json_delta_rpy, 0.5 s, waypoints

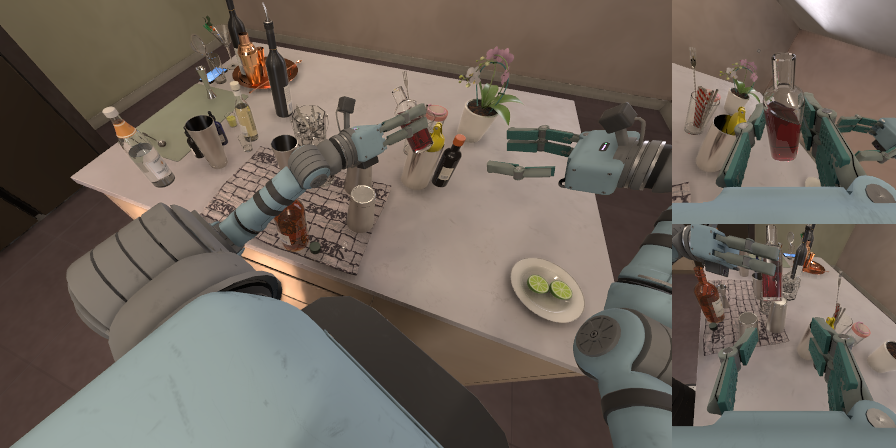R 546 66 1248, 6 90 -43, 98 2 19, 64. L 514 254 1247, 96 -26 6, -25 -80 54, 40. Camera 73 48 1555, 41 38 -83, 68 -74 0

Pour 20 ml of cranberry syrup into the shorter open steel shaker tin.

{"right": {"position": {"x": -0.6, "y": -3.9, "z": 3.5}, "rotation": {"roll": 0.1, "pitch": 0.1, "yaw": 0.4}}, "left": {"position": {"x": -10.0, "y": 95.2, "z": -32.5}, "rotation": {"roll": -1.5, "pitch": 4.5, "yaw": -1.3}, "grip": 0.18}}
